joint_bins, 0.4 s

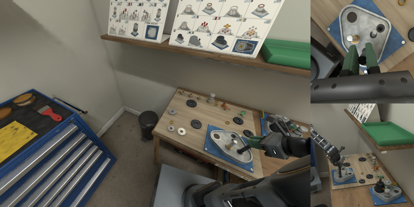R joints 53 -4 126 38 69 63, 328 -178 956, 40 42 -82, 73 -69 0, 16. Torso joints 379. Base. Camera 17 189 1408, 67 19 -72, 28 -96 0

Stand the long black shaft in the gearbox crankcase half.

128 131 131 130 123 124 1 128 128 128 128
